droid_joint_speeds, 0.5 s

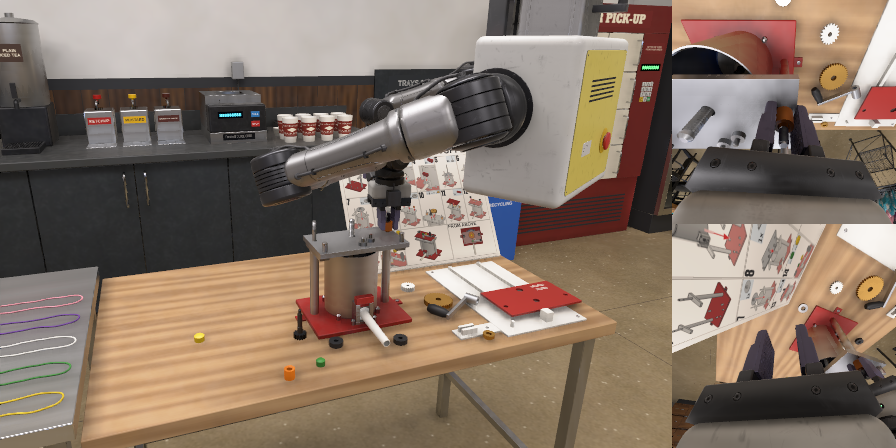R joints 92 37 -104 106 88 -77 -24, 500 -151 291, 1 0 -100, -100 -5 -1, 30. L joints 67 20 -92 121 67 -93 -119, 340 9 223, 0 1 -100, -64 -77 0, 21. Torso joints 436. Base. Camera -325 1006 631, 60 -73 -33, -77 -64 1

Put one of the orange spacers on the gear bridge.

[0.00, 0.00, 0.00, 0.00, 0.00, 0.00, 0.00, 0.68, -0.01, 0.00, -0.01, -0.01, -0.02, 0.01, -0.01, 0.62, 0.000, 0.000, 0.000, 0.000]
